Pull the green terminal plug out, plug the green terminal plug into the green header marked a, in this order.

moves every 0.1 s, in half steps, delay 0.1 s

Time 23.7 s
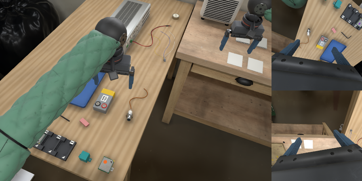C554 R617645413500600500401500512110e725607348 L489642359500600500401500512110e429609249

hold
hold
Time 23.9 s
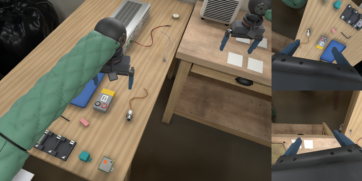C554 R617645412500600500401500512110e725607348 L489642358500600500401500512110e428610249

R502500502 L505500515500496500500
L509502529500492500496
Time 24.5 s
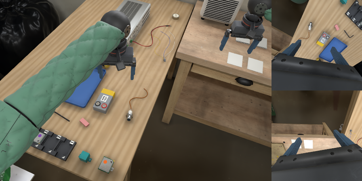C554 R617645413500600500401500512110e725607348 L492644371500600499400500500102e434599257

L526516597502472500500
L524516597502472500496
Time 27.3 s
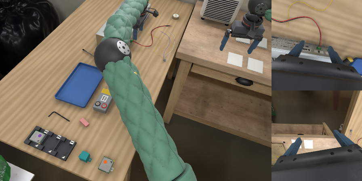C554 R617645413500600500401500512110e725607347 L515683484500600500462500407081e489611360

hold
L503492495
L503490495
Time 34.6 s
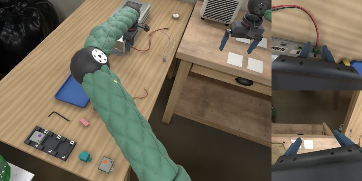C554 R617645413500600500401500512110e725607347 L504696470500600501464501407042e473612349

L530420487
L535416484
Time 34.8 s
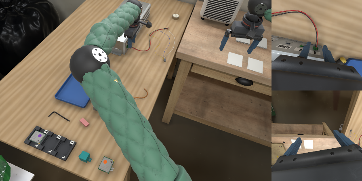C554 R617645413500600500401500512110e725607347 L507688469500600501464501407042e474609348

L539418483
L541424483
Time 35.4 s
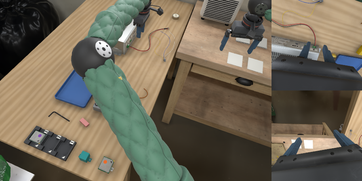C554 R617645413500600500401500512110e725607347 L517668465500600501464501407042e477599344

hold
L502496498
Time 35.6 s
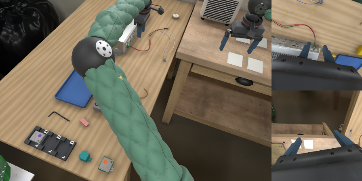C554 R617645413500600500401500512110e725607348 L517668465500600501464501407042e478598344

hold
hold
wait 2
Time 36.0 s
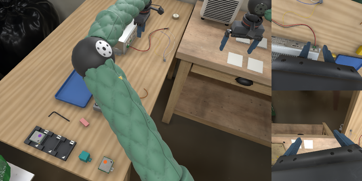C554 R617645413500600500401500512110e725607347 L517667465500600501464501407042e478598344

L503496497
hold
hold
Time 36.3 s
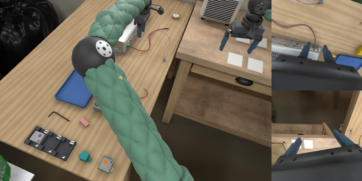C554 R617645413500600500401500512110e725607347 L518667465500600501464501407042e478598344

hold
hold
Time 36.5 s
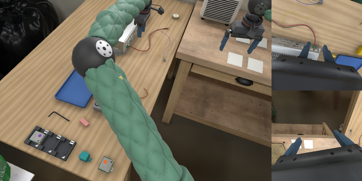C554 R617645413500600500401500512110e725607347 L518667465500600501464501407042e478598344

hold
hold
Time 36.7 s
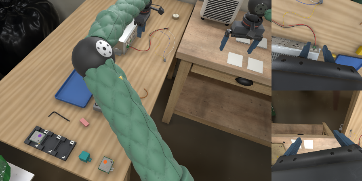C554 R617645413500600500401500512110e725607347 L518667465500600501464501407042e478598344

hold
hold
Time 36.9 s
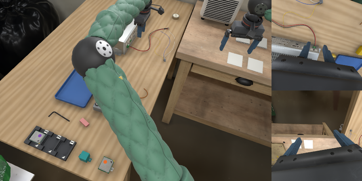C554 R617645413500600500401500512110e725607347 L518667465500600501464501407042e478598344

hold
hold
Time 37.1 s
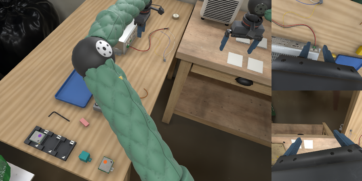C554 R617645413500600500401500512110e725607347 L518667465500600501464501407042e478598344

done
